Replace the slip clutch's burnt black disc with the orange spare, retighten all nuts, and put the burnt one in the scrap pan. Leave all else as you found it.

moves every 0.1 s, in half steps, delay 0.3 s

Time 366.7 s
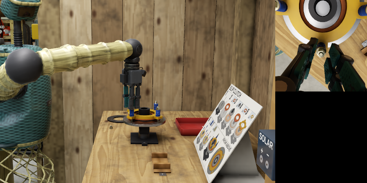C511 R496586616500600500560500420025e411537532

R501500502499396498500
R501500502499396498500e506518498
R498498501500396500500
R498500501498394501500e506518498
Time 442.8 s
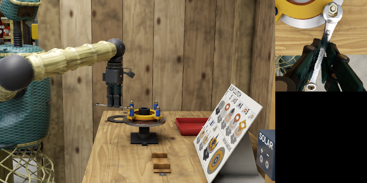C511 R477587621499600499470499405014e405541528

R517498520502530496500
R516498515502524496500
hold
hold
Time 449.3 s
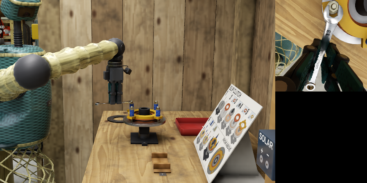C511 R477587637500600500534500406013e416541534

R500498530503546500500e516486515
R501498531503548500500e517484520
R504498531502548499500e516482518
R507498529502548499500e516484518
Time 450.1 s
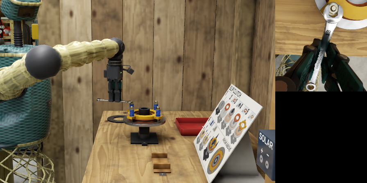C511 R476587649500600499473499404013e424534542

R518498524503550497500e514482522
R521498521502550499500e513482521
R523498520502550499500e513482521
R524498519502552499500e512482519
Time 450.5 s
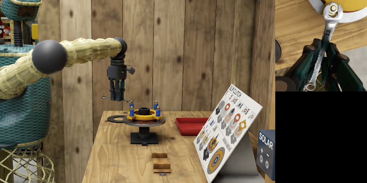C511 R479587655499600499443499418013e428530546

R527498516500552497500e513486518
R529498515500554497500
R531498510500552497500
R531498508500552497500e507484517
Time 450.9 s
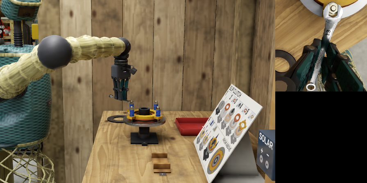C511 R483587659499600500420499440014e431527551

R534498505500554497500e508486515
R534498502500556497500e506484516
R534498499500554497500e505484514
R534500497499554498500e503486513
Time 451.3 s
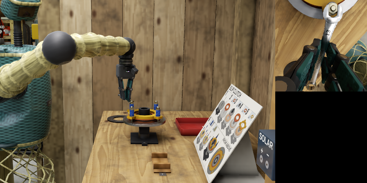C511 R488587662499600500405499470014e434524555

R533500492499556498500e502486511
R532498491499552498500e499486508
R520498490497538497500
hold
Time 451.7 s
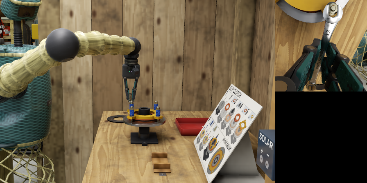C511 R495587664499600500400499503014e436521559

hold
R511498491499520498500
R515500490499528498500e494482505
R515500490499532498500e485450519
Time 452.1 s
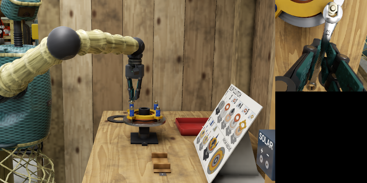C511 R498587663499600501403499522014e437520560

R515500490499532498500e466404540
R516500488497534500500e455372564
R517500485497538500500e452368579
R520500483496540498500e455374591
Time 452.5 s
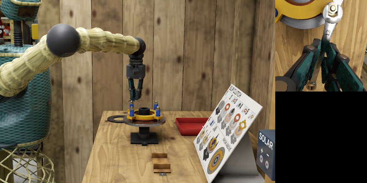C511 R500587663499600501405499531014e436516562

R521500482494546500500e456378611
R521500479494548500500e458386625
R515500481493538501500e468420597
R508500485492524499500
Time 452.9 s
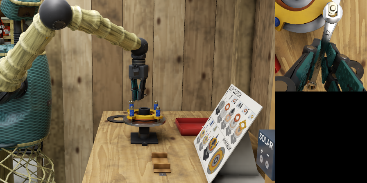C511 R503587662499600503412498547014e427492576

hold
hold
R496498493493506501500e492476534
R493498495493498501500e486468544
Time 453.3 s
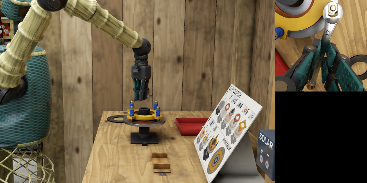C511 R506587660500600503421498561014e421478590

R487498498493490501500e486466547
R486498499496486501500e485470543
R490498501
R496500504499498501500
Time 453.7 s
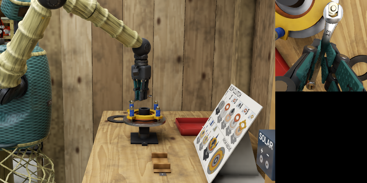C511 R506587660501600502421499561013e420475594

R499500511e503494521
R501498523e505490533
Re503492524
hold
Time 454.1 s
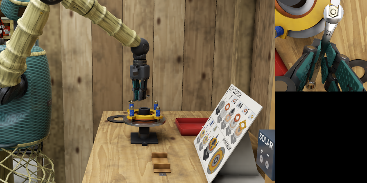C511 R505587660501600500417500555013e418471599

R496500501501502502500
hold
R497498503
R499490511
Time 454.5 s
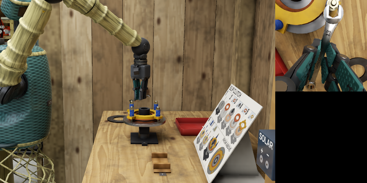C511 R505587663501600500416501554013e419470604

R500480521501498502500
R486470518500480500500
R467466505500458500500e477498465
R442472495500432500500e473510433
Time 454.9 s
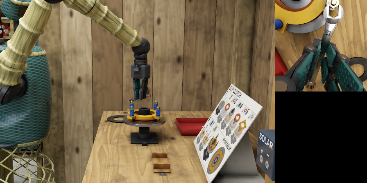C511 R505586663500600500416500555013e419470604

R430484493500412500500e474520416
R425496497501404502500e480528417
R429504498500410503500e488532426
R445514498500430503500e496530445
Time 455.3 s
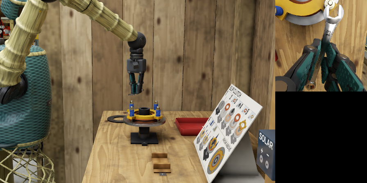C511 R499580665500600500404500528013e414470597

R463520498501454502500e502522463
R482516500500476500500e504514483
hold
hold
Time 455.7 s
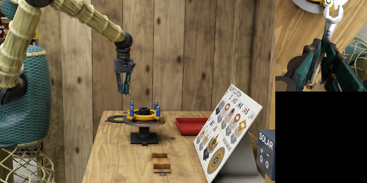C511 R484580665500600500406500465013e411475582

hold
R503512500500502500500
R507524499
R510524496500502500500
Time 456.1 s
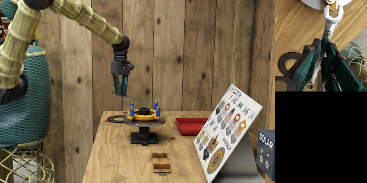C511 R482582664500600500410500455013e411477580

R510514494
R509506489
R509502489
R508500493
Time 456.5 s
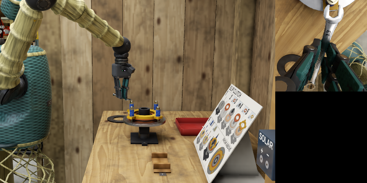C511 R483586664500600500410500456013e413478581

hold
hold
hold
R503498497
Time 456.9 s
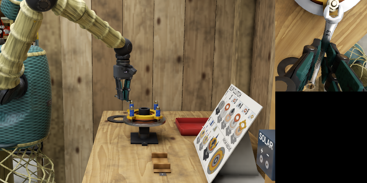C511 R485587662500600500410500457013e414479580

R508500493500504500500e506506495
R514500498500516500500e508500506
R518500505500528500500e507492523
R512498508500524500500
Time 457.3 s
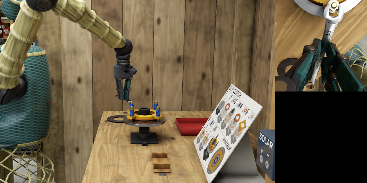C511 R485587662500600500410500457013e414479580

hold
hold
R514498507502524499500
R518498508502532499500
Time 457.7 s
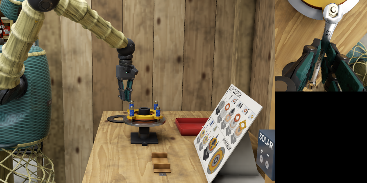C511 R488587662499600499406499465013e415479582

R517498507502528499500
hold
hold
R515498505502524496500
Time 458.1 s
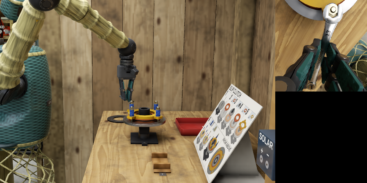C511 R489587662499600499404499472013e416477584

R519498507502532496500
R518498505500528497500
Re499494508
hold
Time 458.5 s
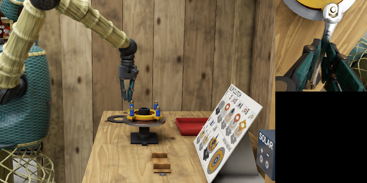C511 R490587662499600499403498477014e416477585

hold
R515498505502524496500
R521498506502534496500
R520498504
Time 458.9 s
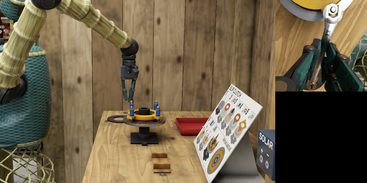C511 R491587663498600499401498483014e417477586

R513498502500520497500
hold
hold
R515498502500524497500
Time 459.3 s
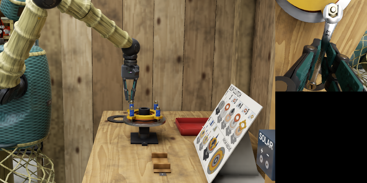C511 R493587663498600500400498492014e417476588

R521498503500534497500
hold
R518498503500528494500
R518498503
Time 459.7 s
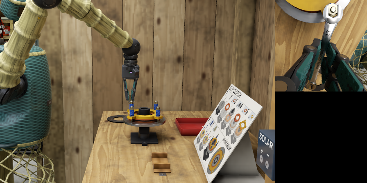C511 R493587663498600500400498495014e417475589

hold
R518498503500522494500e494490511
R510498502502512493500e493494501
R503498500502498493500e489496494
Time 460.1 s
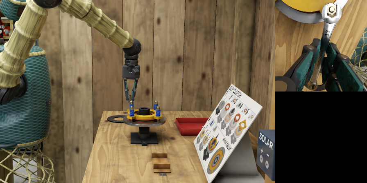C511 R493587663497600500400497498015e418475590

R496498501500490494500
R490498501500484497500
R490498501499486498500
R494498502
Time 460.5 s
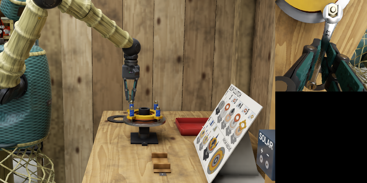C511 R493587663498600500400498495014e417476588

R495498510e502502499
R492500518
R493500514
hold
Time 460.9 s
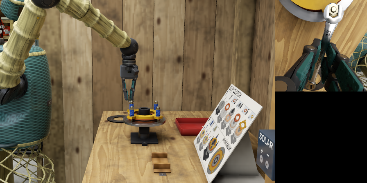C511 R492587663500600500401500486013e416475588

hold
hold
hold
R494490511
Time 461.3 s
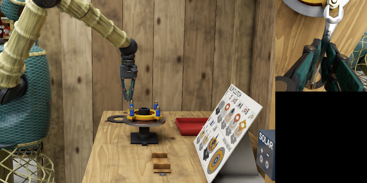C511 R491587666500600499401500486013e416475589

R493478519500498500500
R513464512500488500500
R541460498500478500500e515516487
R573474486501464502500e538538480
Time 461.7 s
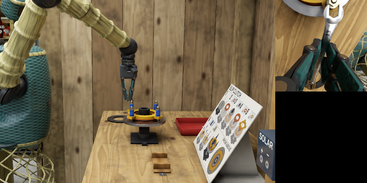C511 R490587666500600500401500487013e416475589

R589494483501454502500e555550484
R576510486500462500500e550544490
R547518493500476497500e533530495
R520512496500488497500
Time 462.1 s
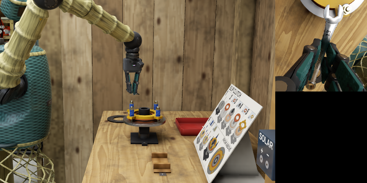C511 R498579667499600500404499471013e420478587

R504504499
hold
hold
R501514502
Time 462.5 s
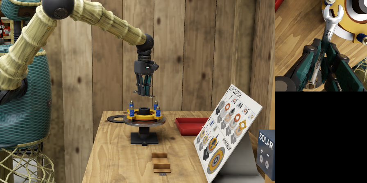C511 R509582664499600500412499452013e427485586

R504526502500502500500
R507524499
R509516495
R511506491
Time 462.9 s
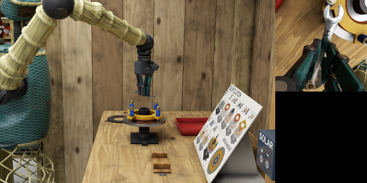C511 R510583664500600500412500452013e428485586

R509502489
R506498495
R503498497499500498500
hold
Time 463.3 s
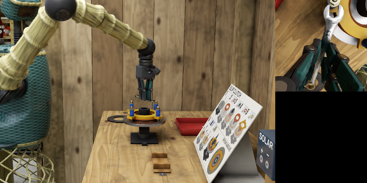C511 R511587663500600500412500452013e430487587

hold
R503500497
R509500495500502500500e505508493
R516500500500518500500e508502506
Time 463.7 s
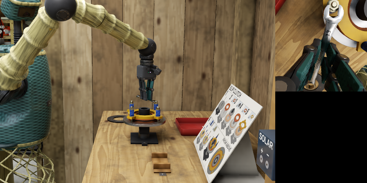C511 R512587662500600500412500453013e429487587

R521500508500534500500e510492526
R525500513500542500500e509488535
R528500510502544499500e509488535
R528498507502546499500e506490532
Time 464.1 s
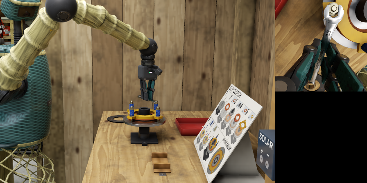C511 R514587662500600500410500457013e431487587

R529500506500546497500e506490532
R530500503500546497500e506490532
R528498502500546497500e504490529
R527498497500546497500
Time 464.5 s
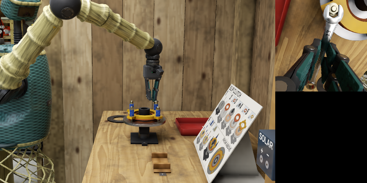C511 R520587664499600500401499487013e433485594

R529498496500548497500
R529498493502550496500
R526500490499550496500e501492526
R525500489499552496500e503494524
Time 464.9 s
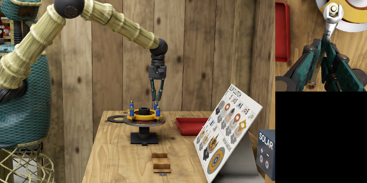C511 R526587664498600499402499518013e435484601

R525500486499552496500e501488531
R521500484499552496500e495476552
R518500484499548496500e491470569
R512500489500534497500e492476555
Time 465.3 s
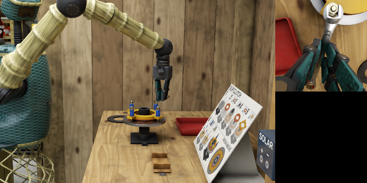C511 R532587662499600500413499549013e436483606

R503500495500520497500e495486531
hold
hold
R496500501499506498500e498494513
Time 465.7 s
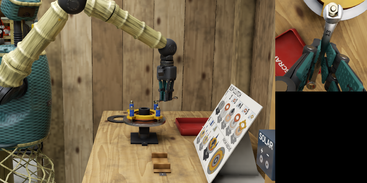C511 R536587659500600501428499570013e436479615

R494500502499500498500e495490518
R491500505499496498500e494490521
R490500506500494500500e494490521
R491500505500496500500e498494513
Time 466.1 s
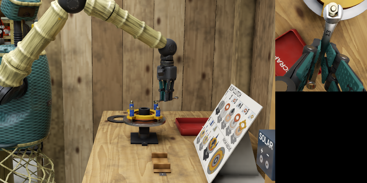C511 R536587659500600500429500570013e435479617

R494500505e501498507
R499500511e506504510
R503500521e509506513
Re509504511
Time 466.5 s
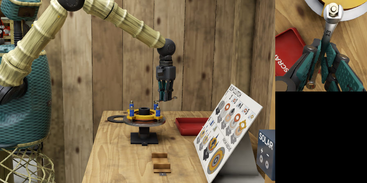C511 R535587660501600500425501567013e434477620

R498498510
hold
hold
R502490511
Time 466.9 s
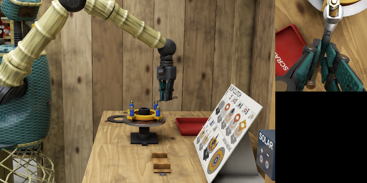C511 R536588662501600499425501566013e435477622

R504480520500496500500
R489468518498478501500
R468462509500456503500
R445468504501430502500
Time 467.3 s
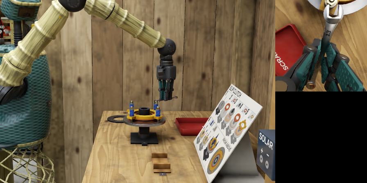C511 R536587663501600500426501567013e435477622

R426482504501408502500e468492421
R423494506501404502500e474502416
R430504505500410503500e482510425
R446514505498430501500e491514444
